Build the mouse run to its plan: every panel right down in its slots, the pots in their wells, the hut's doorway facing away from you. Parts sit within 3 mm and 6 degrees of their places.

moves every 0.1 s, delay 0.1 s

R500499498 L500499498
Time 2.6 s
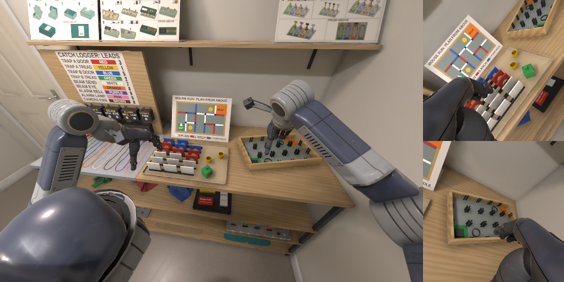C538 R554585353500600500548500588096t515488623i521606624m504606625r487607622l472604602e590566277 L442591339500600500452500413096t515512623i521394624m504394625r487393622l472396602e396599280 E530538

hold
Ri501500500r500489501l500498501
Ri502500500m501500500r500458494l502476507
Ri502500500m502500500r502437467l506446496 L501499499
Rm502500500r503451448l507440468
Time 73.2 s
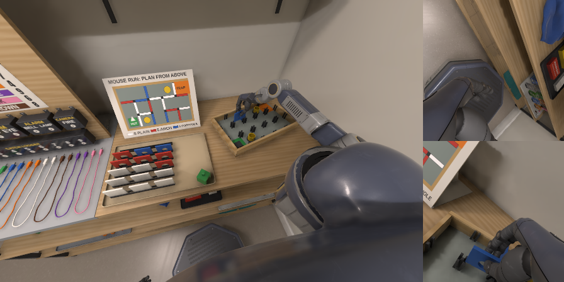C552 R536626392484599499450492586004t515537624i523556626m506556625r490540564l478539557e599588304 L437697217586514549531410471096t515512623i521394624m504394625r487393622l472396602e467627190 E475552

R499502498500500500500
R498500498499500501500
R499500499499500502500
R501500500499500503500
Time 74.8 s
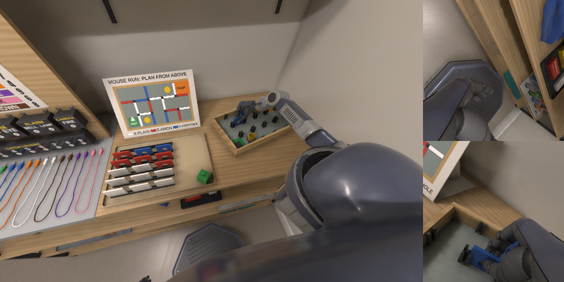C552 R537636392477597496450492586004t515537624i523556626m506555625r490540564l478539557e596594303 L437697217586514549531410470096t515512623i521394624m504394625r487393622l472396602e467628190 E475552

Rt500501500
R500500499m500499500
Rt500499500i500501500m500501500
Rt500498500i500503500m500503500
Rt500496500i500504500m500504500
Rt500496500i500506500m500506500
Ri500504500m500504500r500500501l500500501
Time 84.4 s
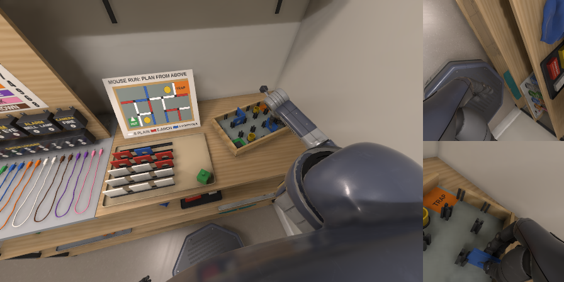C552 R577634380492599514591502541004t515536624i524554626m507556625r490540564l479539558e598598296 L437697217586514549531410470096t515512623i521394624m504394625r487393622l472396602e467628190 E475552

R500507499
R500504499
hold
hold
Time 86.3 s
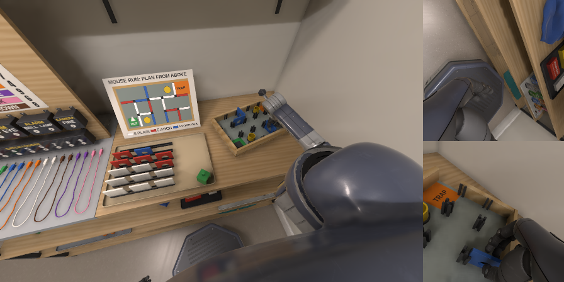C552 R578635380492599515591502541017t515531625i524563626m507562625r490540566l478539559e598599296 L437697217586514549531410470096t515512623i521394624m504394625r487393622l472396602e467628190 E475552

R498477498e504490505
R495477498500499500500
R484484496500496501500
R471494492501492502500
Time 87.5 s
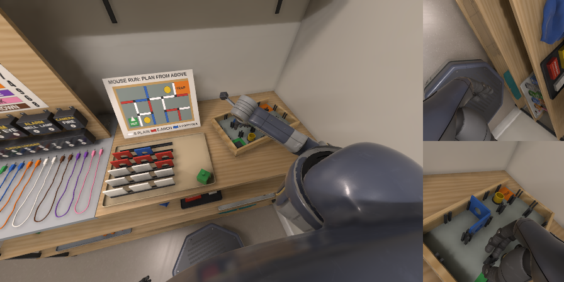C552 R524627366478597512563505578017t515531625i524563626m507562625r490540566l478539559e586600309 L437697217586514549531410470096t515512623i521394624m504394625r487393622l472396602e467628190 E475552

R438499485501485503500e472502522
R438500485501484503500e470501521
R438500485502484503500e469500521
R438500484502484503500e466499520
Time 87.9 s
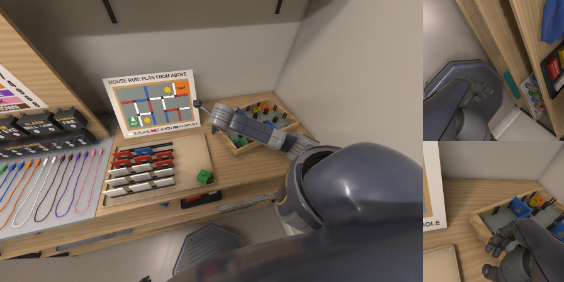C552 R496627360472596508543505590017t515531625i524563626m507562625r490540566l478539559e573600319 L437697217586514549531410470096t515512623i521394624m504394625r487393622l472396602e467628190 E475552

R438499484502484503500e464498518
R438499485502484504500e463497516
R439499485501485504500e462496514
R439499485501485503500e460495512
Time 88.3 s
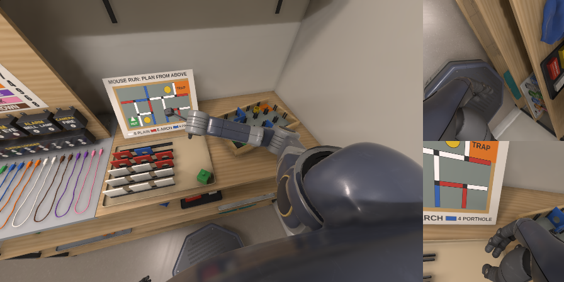C552 R469627352466594502520505598017t515531625i524563626m507562625r490540566l478539559e556599326 L437697217586514549531410470096t515512623i521394624m504394625r487393622l472396602e467627190 E475552

R438499485502484503500e460493510
R438499485502484503500e460493507
R438499485502484503500e460493504
R439501486502485504500e460492502
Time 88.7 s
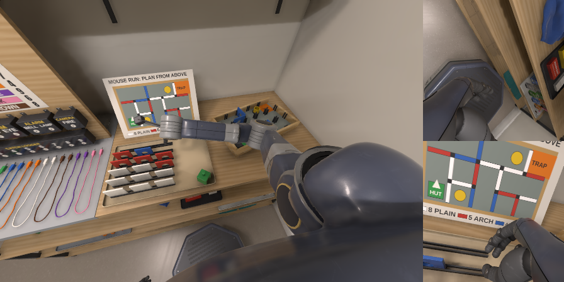C552 R441627345463593496496503600017t515531625i524563626m507562625r490540566l478539559e538596329 L437697217586514549531410470096t515512623i521394624m504394625r487393622l472396602e467627190 E475552

R445505488502486504500e465494499
R454509489502488503500e470497496
R470511493501492502500
R485511497501496501500
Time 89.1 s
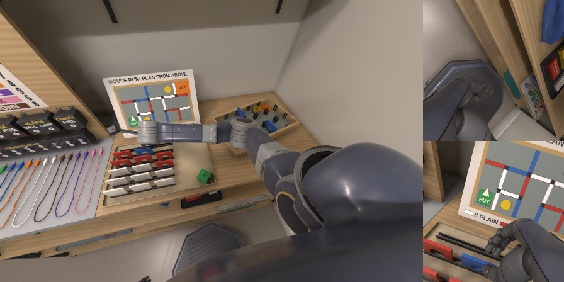C552 R421630340461592491478500598017t515531625i524563626m507562625r490540566l478539559e524594328 L437697217586514549531410470096t515512623i521394624m504394625r487393622l472396602e468627190 E475552

R496506499
R500501500500500501500
hold
hold
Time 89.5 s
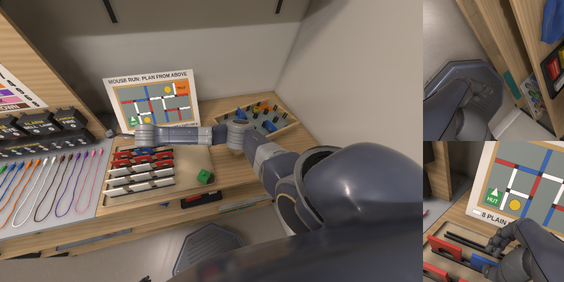C552 R419632340461591491477500597017t515531625i524563626m507562625r490540566l478539559e523594327 L437697217586514549531410470096t515512623i521394624m504394625r487393622l472396602e467627190 E475552

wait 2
R502499500
hold
R502500500
hold
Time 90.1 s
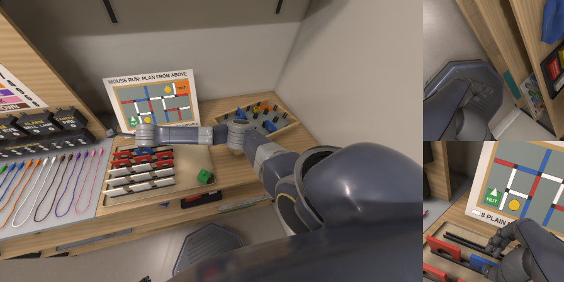C552 R419632340461591491477500597017t515531625i524563626m507562625r490540566l478539559e524594327 L437697217586514549531410470096t515512623i521394624m504394625r487393622l472396602e467627190 E475552

hold
hold
R501508499t500506500i500493500m500495500
R501517500
R501517500t500506500i499493499m500495500
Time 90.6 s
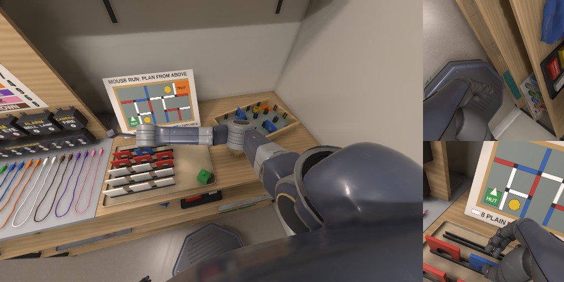C552 R419635340461591491477500597011t515534625i524559626m507560625r490540566l478539559e524596326 L437697217586514549531410470096t515512623i521394624m504394625r487393622l472396602e467627190 E475552

R501511500t500506500i499493499m500495500
R501505499t500504500i500496500m500495500
Rt500500499i500499500m499494500
Rt500506498i499498499m499499499
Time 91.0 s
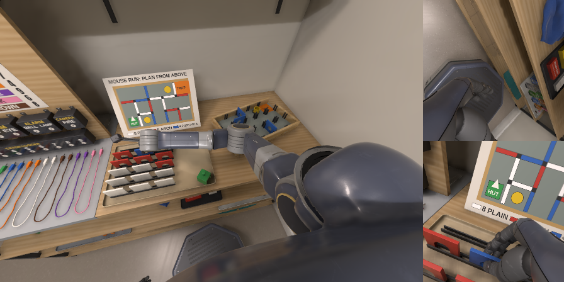C552 R419639340461591491477500597003t515536626i524554626m507555626r490540566l478539559e524598326 L437697217586514549531410470096t515512623i521394624m504394625r487393622l472396602e467627190 E475552

R501499499r500500499l501500499
R501492499r500501498
R501481500l500500498e499490505
R501465500e498483509
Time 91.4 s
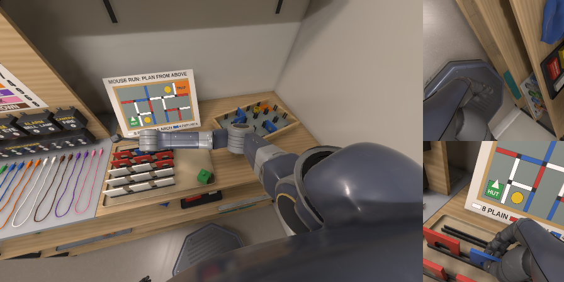C552 R419637340461592491477500597003t515537625i524555626m506556626r490540564l479539558e524596326 L437697217586514549531410470096t515512623i521394624m504394625r487393622l472396602e467627190 E475552

R502455500e497480510
R510460501500502500500e502484508
R521472503500505500500e511491506
R538486505500509500500e523502504
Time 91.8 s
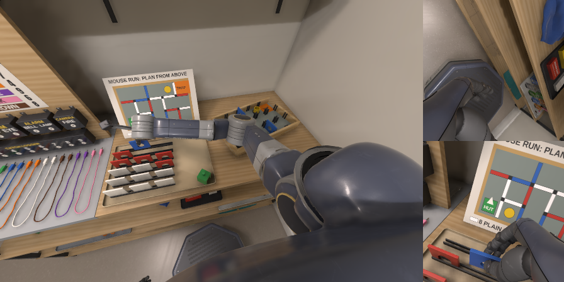C552 R422621341460591492479500598003t515537625i524555626m506556626r490541564l478539557e526590330 L437697217586514549531410470096t515512623i521394624m504394625r487393622l472396602e467627190 E475552

R553495509500513500500e535509502
R561500510500516500500e541512499
R564500511500517500500e543512496
R565500511500517500500e544511493
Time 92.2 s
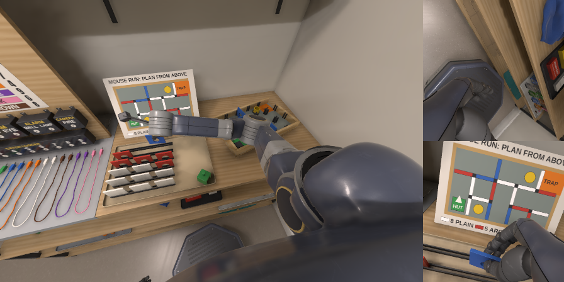C552 R445618345459591500500500600003t515537625i524555626m506556626r490541564l478539557e543594330 L437697217586514549531410470096t515512623i521394624m504394625r487393622l472396602e467628190 E475552

R565500511500517499500e545510491
R565501511499517499500e543510487
R565501511500517500500e542510483
R565500511500518500500e542508480
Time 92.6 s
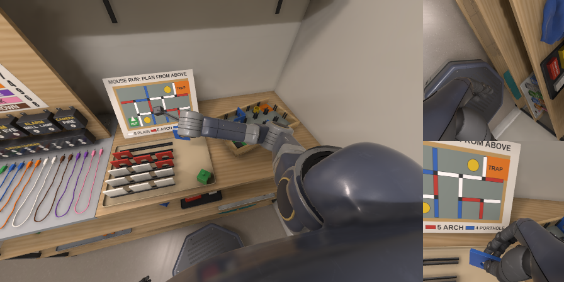C552 R473618351460591510525500597003t515537625i524555626m506556626r490541564l478539557e562599325 L437697217586514549531410470096t515512623i521394624m504394625r487393622l472396602e467628190 E475552

R565500511500518499500e540506478
R564500511500517499500e539506475
R564500511499517499500e537505473
R564500511499517499500e535504470
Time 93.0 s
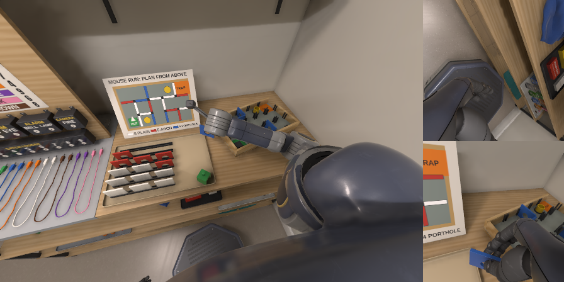C552 R501618358464591521550500587003t515537625i524555626m506556626r490541564l478539557e580601314 L437697217586514549531410470096t515512623i521394624m504394625r487393622l472396602e467628190 E475552

R564500511500517500500e532503468
R564500511500517500500e529502468
R563499510500517499500e525500470
R563499510500517499500e520499471
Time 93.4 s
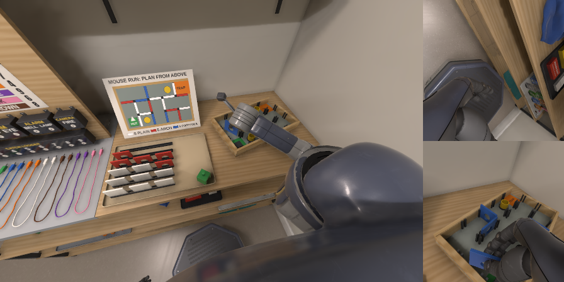C552 R529618364470591528570501571003t515538625i524555626m506556626r490541564l478539557e593602300 L437697217586514549531410470096t515512623i521394624m504394625r487393622l472396602e467627190 E475552

R562499511500517499500e517499473
R554500510500515500500e513499479
R544500508501512500500e509499484
R527505504501508499500e504501489
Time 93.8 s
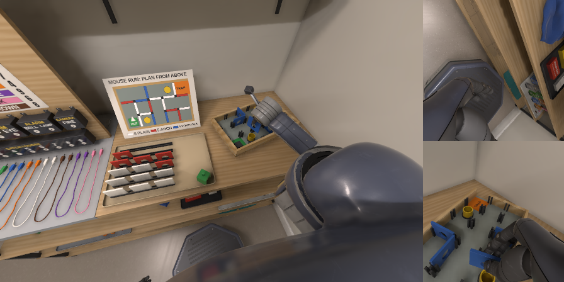C552 R555619369478591534585501553003t515538625i524555626m506556626r490541564l478539557e599602290 L437697217586514549531410470096t515512623i521394624m504394625r487393622l472396602e467628190 E475552

R513509501500504499500
R504512500
R500512499
R498507499
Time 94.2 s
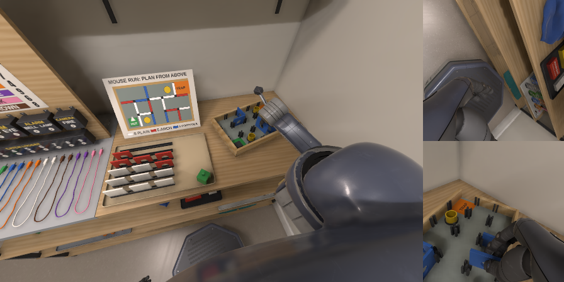C552 R560623370480591535587500548003t515538625i524555626m506556626r490541564l478539557e599604287 L437697217586514549531410470096t515512623i521394624m504394625r487393622l472396602e467628190 E475552

hold
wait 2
R500499499
R500499499500501500500
R499500501497504499500
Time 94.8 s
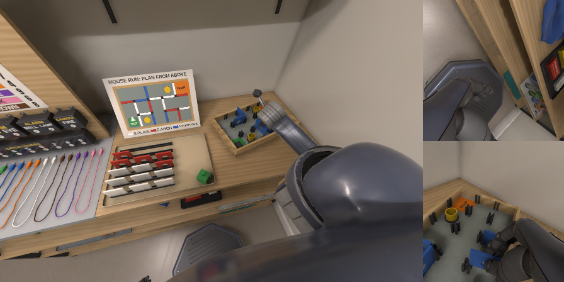C552 R560624370481591535588500548003t515538625i524555626m506556626r490541564l478539557e598604287 L437697217586514549531410470096t515512623i521394624m504394625r487393622l472396602e467628190 E475552

R499501502494506498500
R499502502495504498500
R499503501
R500504499
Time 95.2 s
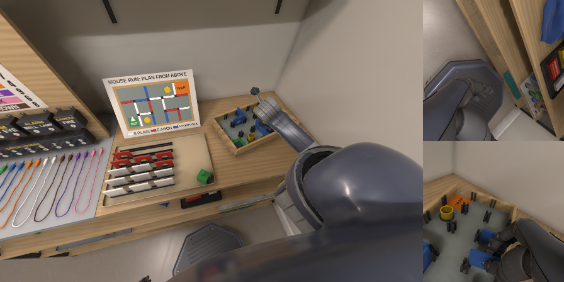C552 R560625371485594531590501543003t515538625i524555626m506556626r490541564l478539557e597603292 L437697217586514549531410471096t515512623i521394624m504394625r487393622l472396602e467628190 E475552

R500503498
R499502499
R499502501501500500500
R499502500502500501500
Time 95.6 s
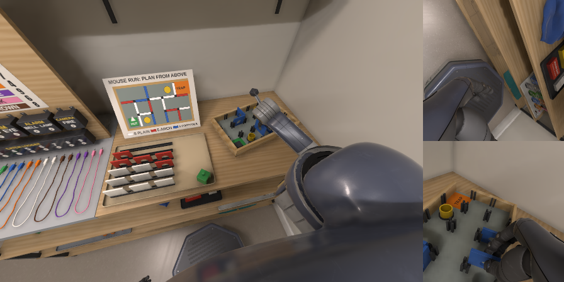C552 R560626371485594531590500543003t514538625i524555626m506556626r490541564l478539557e596604292 L437697217586514549531410470096t515512623i521394624m504394625r487393622l472396602e467628191 E475552

R500502499503500502500
R500504499e503503492
R500507499502500501500e502502493
R501509498502500501500
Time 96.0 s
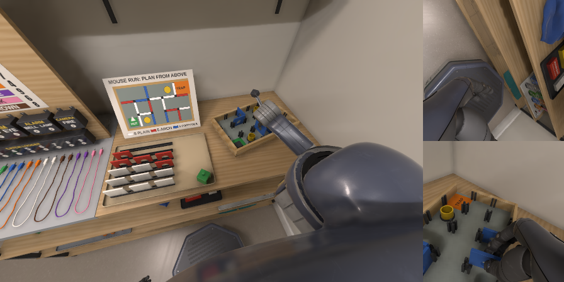C552 R560627371483592534590501543003t514538625i524555626m506556626r490541564l478539557e597605289 L437697217586514549531410470096t515512623i521394624m504394625r487393622l472396602e467628191 E475552

R501511497502500501500
R501512498
R500513499501500501500
R500512499t500502499
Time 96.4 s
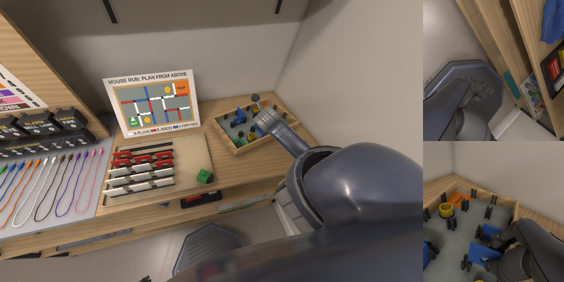C552 R560632371482591537590501543000t515541624i523553625m506555625r490541563l478539557e596608285 L437697217586514549531410470096t515512623i521394624m504394625r487393622l472396602e467628191 E475552

R500510499t500501500
R500507499
R500506499
hold
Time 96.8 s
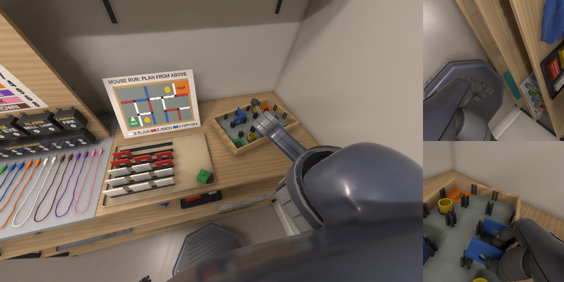C552 R560635370481591538590501543000t517542624i523553626m506555625r490541564l478539557e596610283 L437697217586514549531410470096t515512623i521394624m504394625r487393622l472396602e467628191 E475552

hold
R499503501
hold
R500502500
R500498500
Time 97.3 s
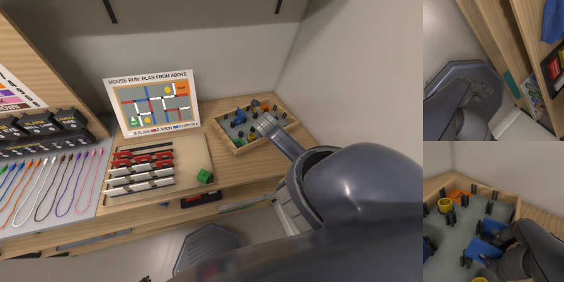C552 R560636370481591538590501543000t518543624i523554626m506555625r490541564l478539557e596610283 L437697217586514549531410470096t515512623i521394624m504394625r487393622l472396602e467628191 E475552

R501493500500500500500t497500500e503495503
R501490499t498500500
R501489498
R500492499499500499500m500499500
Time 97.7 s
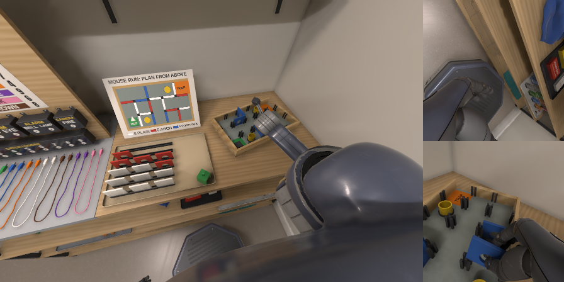C552 R561632370481591538590501543000t515542624i523553626m506554625r490541564l478539557e597608283 L437697217586514549531410470096t515512623i521394624m504394625r487393622l472396602e467628190 E475552

R500496499497500498500
R499499499494500496500
R500499499491500495500t500501500
R500499499489500494500i500498500
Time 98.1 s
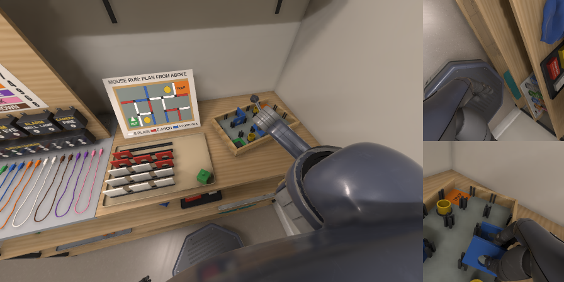C552 R561632369486594530590500543000t516542624i523553626m506554625r490541564l478539557e596606289 L437697217586514549531410470096t515512623i521394624m504394625r487393622l472396602e467628190 E475552

R500499498489500494500
R500498498492499496500t499502499i500498499e500489516
R501498498495499497500m500499500
R501499498497500498500
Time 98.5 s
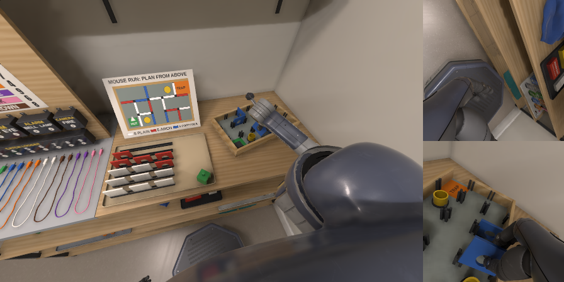C552 R561631369493598518590499544000t517541624i524552625m506554625r490541564l478539557e596602296 L437697217586514549531410470096t515512623i521394624m504394625r487393622l472396602e467628190 E475552

hold
hold
hold
hold
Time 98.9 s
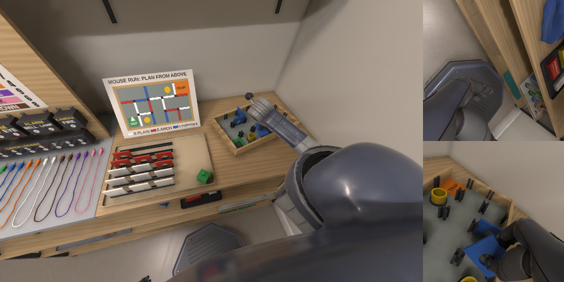C552 R562632369493598517590499543000t515542624i524552625m506553625r490541564l478539557e596601296 L437697217586514549531410470096t515512623i521394624m504394625r487393622l472396602e467628190 E475552

hold
R498500499
hold
hold
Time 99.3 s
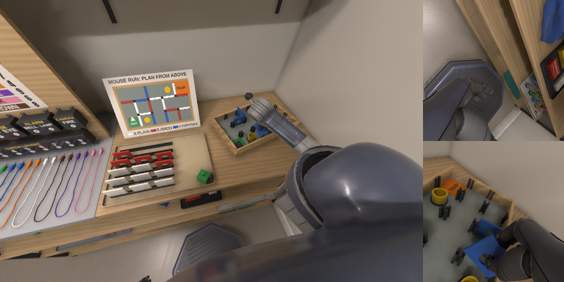C552 R561632369493598517590499543000t515542624i524552625m506553625r490541564l478539557e595602297 L437697217586514549531410470096t515512623i521394624m504394625r487393622l472396602e467628190 E475552

hold
R500496499
R500493499
R499488500
R498486501
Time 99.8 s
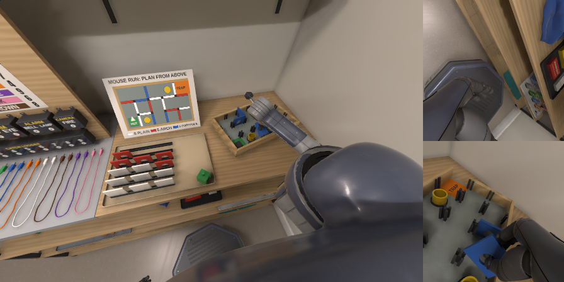C552 R561630369493598517590499543000t515542624i524552625m506553625r490541564l478539557e595601298 L437697217586514549531410470096t515512623i521394624m504394625r487393622l472396602e467628190 E475552

R499488501
R499491500
hold
R500498499
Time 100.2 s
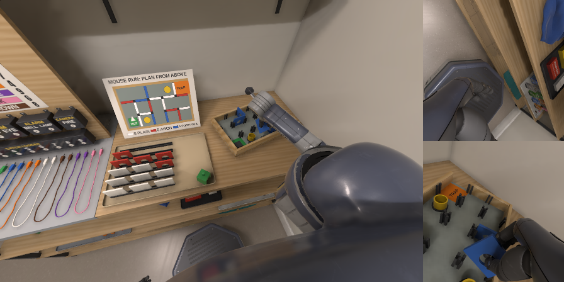C552 R560625369493598517590499543000t515542624i524552625m506553625r490541564l478539557e595599300 L437697217586514549531410470096t515512623i521394624m504394625r487393622l472396602e467628190 E475552

hold
hold
R500501499502500498500
R499503499505500497500
R498505498507500495500
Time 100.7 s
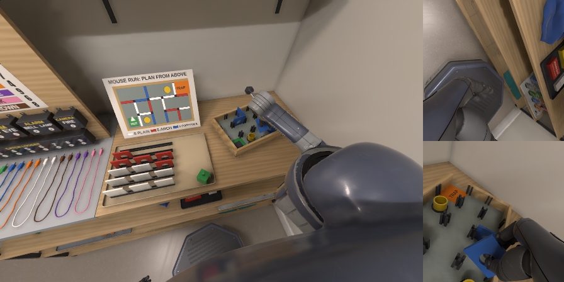C552 R561626369495598519590496543000t515542624i524552625m506553625r490541564l478539557e595600299 L437697217586514549531410470096t515512623i521394624m504394625r487393622l472396602e467628190 E475552

R498507498509499493500e502502494
R498508498510499492500
R498508498510500492500
R498508499510500492500
